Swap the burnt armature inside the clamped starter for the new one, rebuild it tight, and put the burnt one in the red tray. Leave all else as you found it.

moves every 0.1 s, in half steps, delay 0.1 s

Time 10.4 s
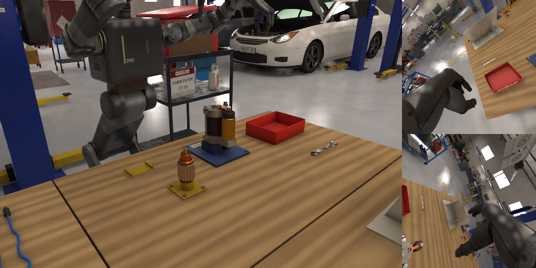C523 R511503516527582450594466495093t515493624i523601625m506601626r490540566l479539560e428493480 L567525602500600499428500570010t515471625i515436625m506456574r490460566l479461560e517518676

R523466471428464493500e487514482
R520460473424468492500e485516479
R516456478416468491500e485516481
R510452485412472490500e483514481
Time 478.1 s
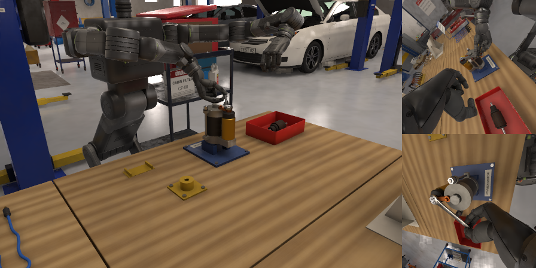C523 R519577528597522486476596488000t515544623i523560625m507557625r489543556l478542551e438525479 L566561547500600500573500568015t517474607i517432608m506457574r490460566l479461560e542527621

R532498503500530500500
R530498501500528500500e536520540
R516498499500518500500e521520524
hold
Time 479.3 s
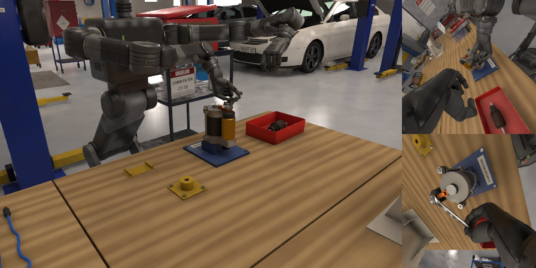C523 R532577526583523450473596499000t515544623i524560625m507557625r489543556l478542551e451536494 L566561548500600500573500568015t517474607i517432608m506457574r490460566l479461560e542527621

hold
hold
R511498496498512500500
R524498492498524500500
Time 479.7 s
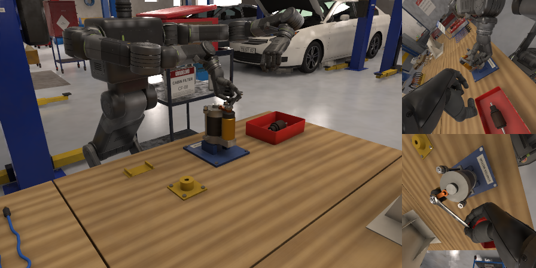C523 R532577526583522449473596499000t515544623i524560625m507557624r489543556l478542551e451537495 L566561547500600500573500568015t517474607i517432608m506457574r490460566l479461560e542527621

R530498487500530500500
R527498486500526500500
R514498490500516500500
Rt500512495
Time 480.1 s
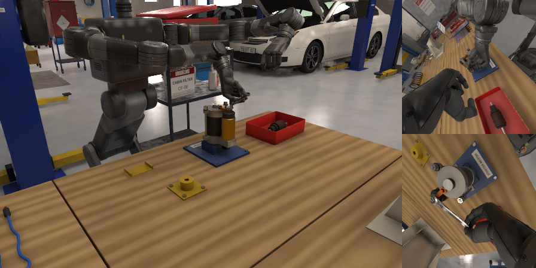C523 R538577523571522433473596504000t515544623i524560625m507557624r489543556l478542551e456537504 L566561548500600500573500568015t517474607i517432608m506457574r490460566l479461560e542527621

hold
hold
R505498495500506500500
R512498490500512500500
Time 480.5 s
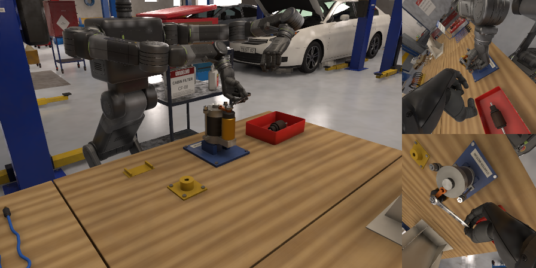C523 R538577523570522432474596505000t515544623i524560625m507557624r489543556l478542551e457537505 L566561547500600500573500568015t517474607i517432608m506457574r490460566l479461560e542527621

R514498488498516500500
R512496488498514500500
R507496491500508498500
hold
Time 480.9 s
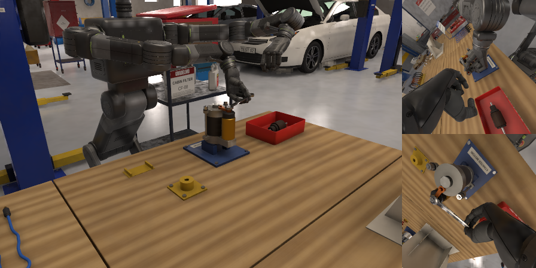C523 R540577521563522425474596507000t515544623i524560625m507557624r489543556l478542551e459537510 L566561548500600500573500568015t517474607i517432608m506457574r490460566l479461560e542527621

R499498496
R499498496498500500500
hold
hold
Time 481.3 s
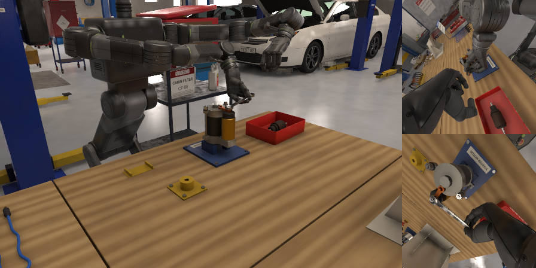C523 R541577521562522425475596507000t516544623i524560625m507557624r489543556l478542551e459537511 L566561547500600500573500568015t517474607i517432608m506457574r490460566l479461560e542527621

R492498501500492500500
R485496506500486500500
R490496511500488500500
R498494514
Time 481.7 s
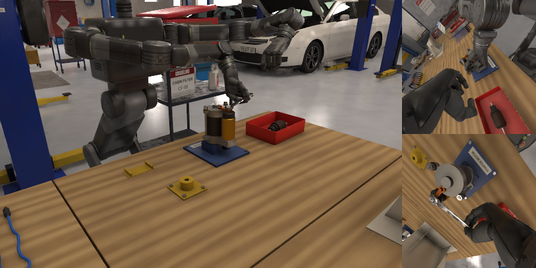C523 R539577522566522428474596506000t516544623i524560625m507557624r489543556l478542551e458537509 L566561547500600500573500568015t517474607i517432608m506457574r490460566l479461560e542527621

R503494519
R503492521
R501484516
R499474508
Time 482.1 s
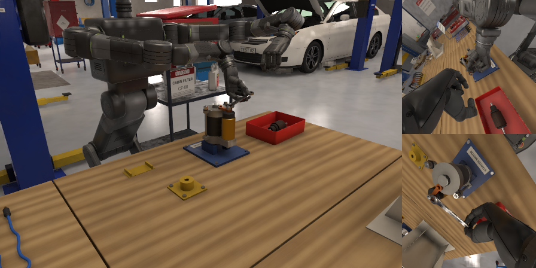C523 R540576525567522429474596505000t516544623i524560625m507557624r489543556l478542551e459537511 L566561547500600500573500568015t517474607i517432608m506457574r490460566l479461560e542527621

R498468500
R496466497
R496476497
hold
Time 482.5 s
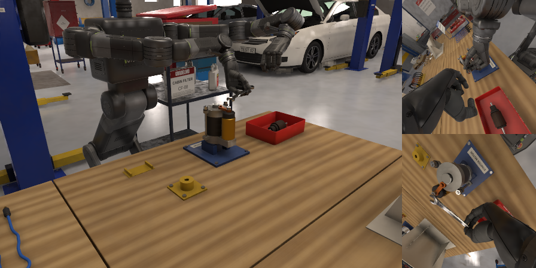C523 R541570525567522429474596506000t516544623i524560625m507557624r489543556l478542551e459534511 L566561547500600500573500568015t517474607i517432608m506457574r490460566l479461560e542527621

R498496502
hold
hold
hold
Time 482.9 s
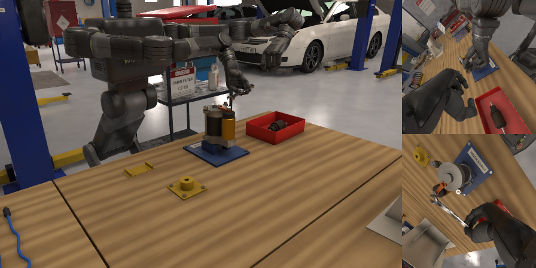C523 R541570526567522429474596505000t516544623i524560625m507557624r489543556l478542551e459533511 L566561547500600500573500568015t517474607i517432608m506457574r490460566l479461560e542527621

R483498503500490500500
R470498507498480500500
R458498512498472500500
R449500516498464500500
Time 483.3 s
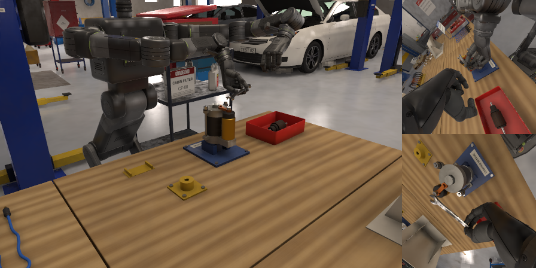C523 R538570527574522436474596502000t516544623i524560625m507557624r489543556l478542551e458533507 L566561547500600500573500568015t517474607i517432608m506457574r490460566l479461560e542527621

R436500520498454498500
R428500523498446498500
R423500524498442498500
R423500524498440500500
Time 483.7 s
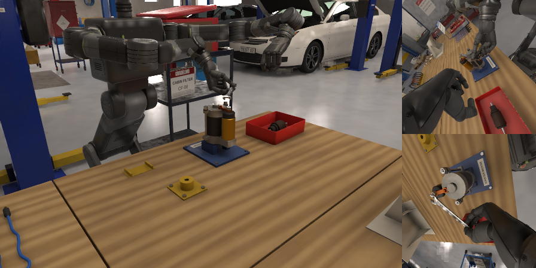C523 R525570533592520465476597492000t516544623i524560625m507557624r489543556l478542551e450533492 L566561547500600500573500568015t517474607i517432608m506457574r490460566l479461560e542527621

R423500524498440500500
R425500525498440498500
R429500525498442498500
R433502524498444498500
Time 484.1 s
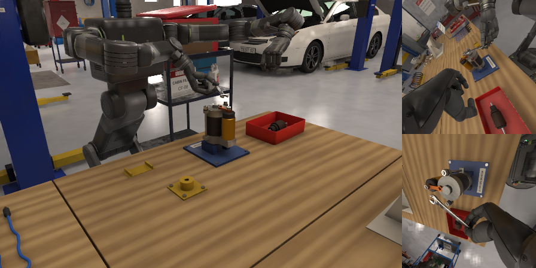C523 R510571540598519507483597482000t516544623i524560625m507557624r489543556l478542551e436533477 L566561547500600500573500568015t517474607i517432608m506457574r490460566l479461560e542527621

R442500521500452498500
R453502517500462498500e452496468
R470512511500476498500t500511496e471500481
R483522505500486500500
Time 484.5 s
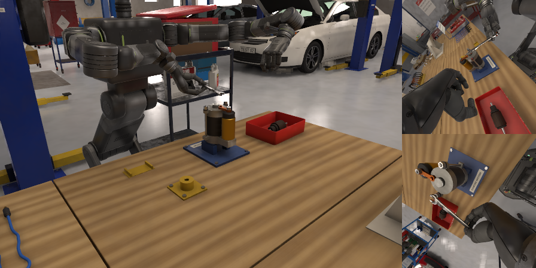C523 R499571545592517535490597478000t516544623i524560625m507557624r489543556l478542551e424533468 L566561547500600500573500568015t517474607i517432608m506457574r490460566l479461560e542527621

R493516503500494500500
R498506500
hold
hold
